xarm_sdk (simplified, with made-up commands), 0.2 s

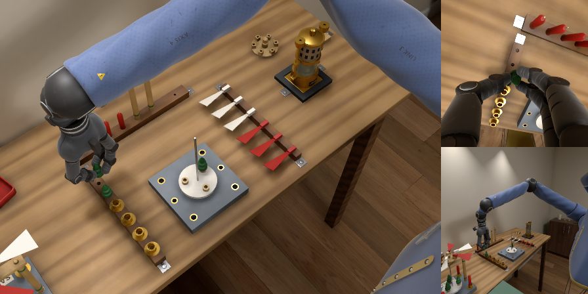R 802 217 946, 0 -4 -100, 8 -100 4, 7, tips 0 -17 176, 15 13 178, -15 13 178. Base. Camera 192 506 1972, 35 -42 -84, -76 -64 0
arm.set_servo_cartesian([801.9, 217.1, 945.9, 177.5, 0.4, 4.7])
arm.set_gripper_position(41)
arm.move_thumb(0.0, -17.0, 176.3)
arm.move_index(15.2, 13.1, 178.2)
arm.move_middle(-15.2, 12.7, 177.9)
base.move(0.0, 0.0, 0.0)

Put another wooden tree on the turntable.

arm.set_servo_cartesian([771.4, 191.7, 967.9, 177.4, 1.6, 11.7])
arm.set_gripper_position(0)
arm.move_thumb(0.0, -13.0, 174.9)
arm.move_index(15.2, 9.3, 177.2)
arm.move_middle(-15.2, 10.1, 176.6)
base.move(0.0, 0.1, 0.0)
